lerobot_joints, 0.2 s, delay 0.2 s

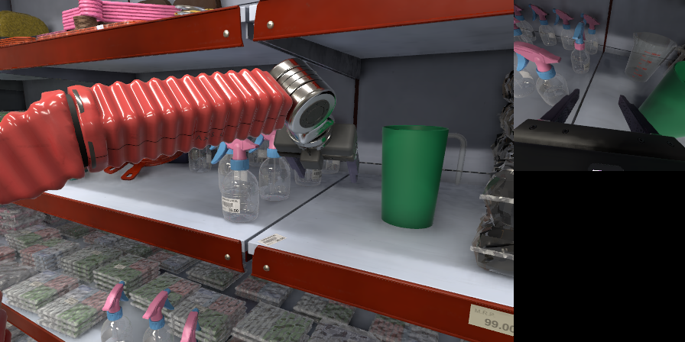R joints 19 -10 93 37 53 -46, 585 -57 76, 80 23 -56, 27 -96 -1, 95. Camera -36 -372 227, 76 61 -21, 62 -78 -1
{"j1.pos": 19.1, "j2.pos": -9.6, "j3.pos": 92.9, "j4.pos": 37.3, "j5.pos": 52.6, "j6.pos": -45.6, "grip.pos": 74}

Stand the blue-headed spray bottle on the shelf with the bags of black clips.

{"j1.pos": 16.1, "j2.pos": 4.3, "j3.pos": 78.6, "j4.pos": 43.2, "j5.pos": 59.6, "j6.pos": -54.4, "grip.pos": 74}
